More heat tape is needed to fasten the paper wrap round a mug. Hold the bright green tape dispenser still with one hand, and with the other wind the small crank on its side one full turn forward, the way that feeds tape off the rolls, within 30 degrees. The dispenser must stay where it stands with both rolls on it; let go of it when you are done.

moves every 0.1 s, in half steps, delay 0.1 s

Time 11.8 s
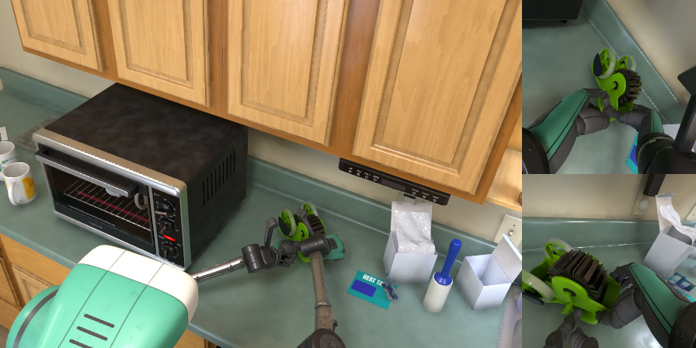C539 R558805523479589541589500546058t515511624i521584625m504585625r488585622l473581609e543765406 L545798510592537509526456414000t533422594i528390622m506460564r490462559l478462555e428786458

L488506520
L485502521
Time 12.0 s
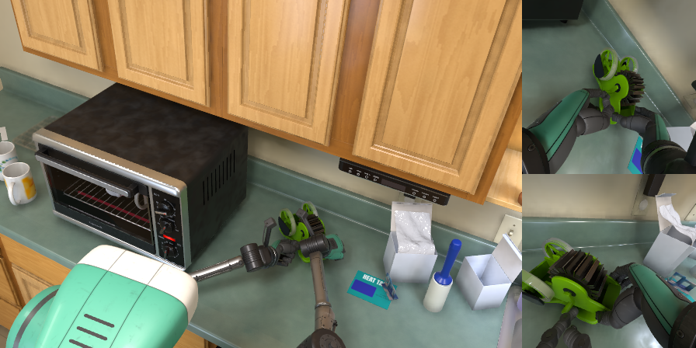C539 R558805523479589541589500546058t516511624i521584625m504585625r488585622l473581609e543765406 L544799512592537509526456414000t533422594i528392622m506460564r490462559l478462555e428786458

L482498520i501498499
L481492518i501497499
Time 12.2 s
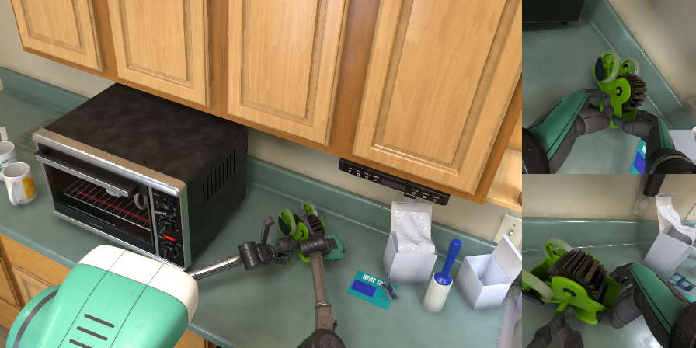C539 R558805523479589541589500546058t516511624i521584625m504585625r488585622l473581609e543765406 L542799515592537509526456414000t533422594i528392622m506460564r490462559l478462555e426786459

L482486515
L486482514i501497499e487490511
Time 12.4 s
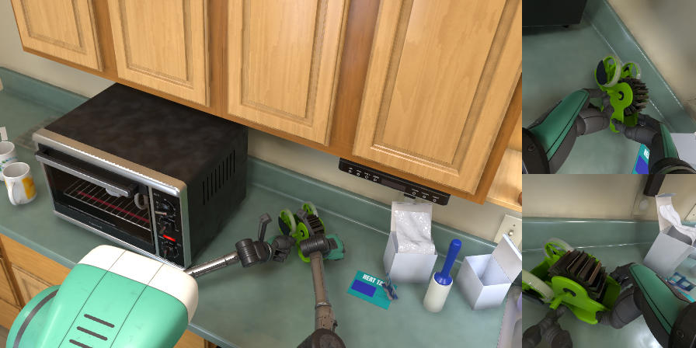C539 R558805523479589541589500546058t516511624i521584625m504585625r488585622l473581609e543765406 L540798516592537509526456414000t533422594i528391622m506460564r490462559l478462555e425786459

L490480513i501498499
L493476509
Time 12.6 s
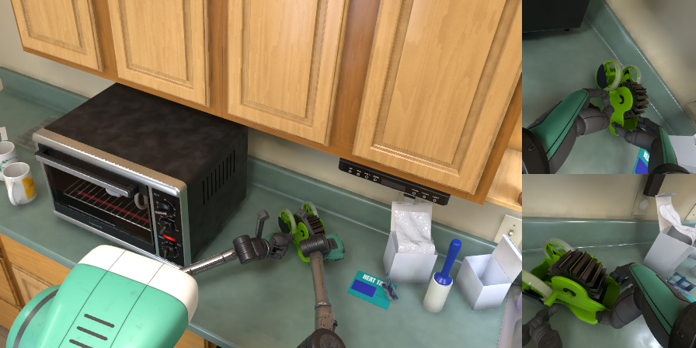C539 R558805523479589541589500546058t516511624i521584625m504585625r488585622l473581609e543765406 L539796518592537509526456414000t533422594i528390622m506460564r490462559l478462555e424784461

L496474506
L499474503i501498499
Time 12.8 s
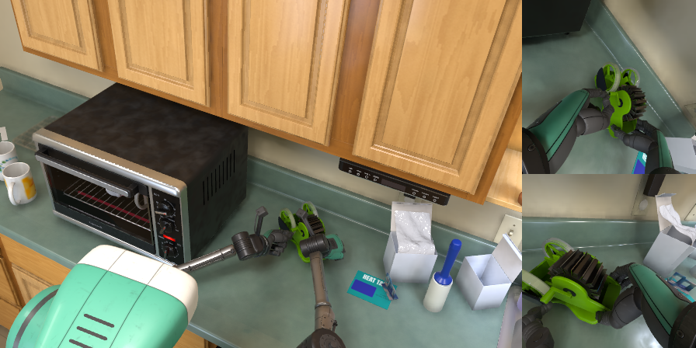C539 R558805523479589541589500546058t516511624i521584625m504585625r488585622l473581609e543765406 L538794519592537509526456414000t533422594i528390621m506460564r490462559l478462555e424783461

L502474499
L507474497
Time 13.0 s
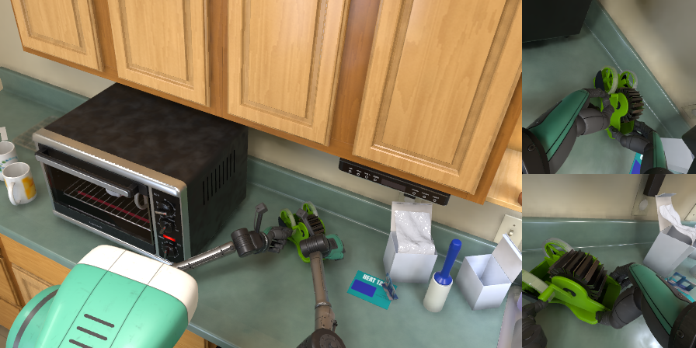C539 R558805523479589541589500546058t516511624i521584625m504585625r488585622l473581609e543765406 L538792519592537509526456414000t533422594i528389621m506460564r490462559l478462555e424783462

L512476493
L516480487i501501500
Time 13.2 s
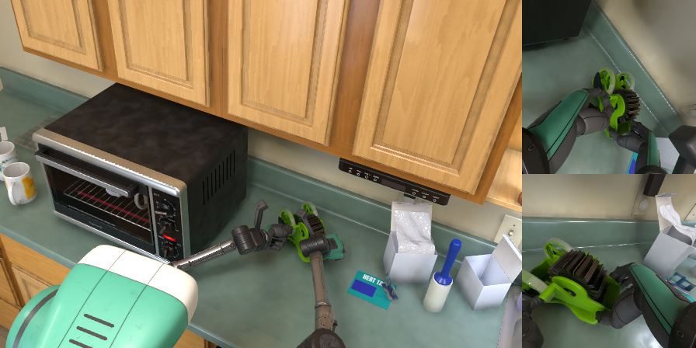C539 R558805523479589540589500546058t515511624i521584625m504585625r488585622l473581609e543765406 L539789519592537509526456414000t533422594i529387620m506460564r490462559l478462555e426782462

L517482483i501503501
L514486482
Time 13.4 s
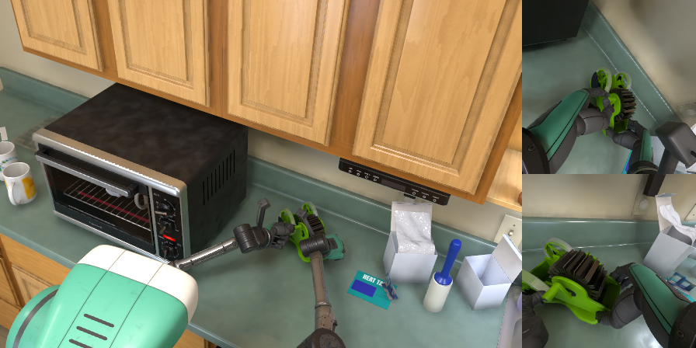C539 R558805523479589541589500546058t515511624i521584625m504585625r488585622l473581609e543765406 L541787518592537509526456414000t533422594i529387620m506460564r490462559l478462555e427781462

L513492478
L512498476i500503501
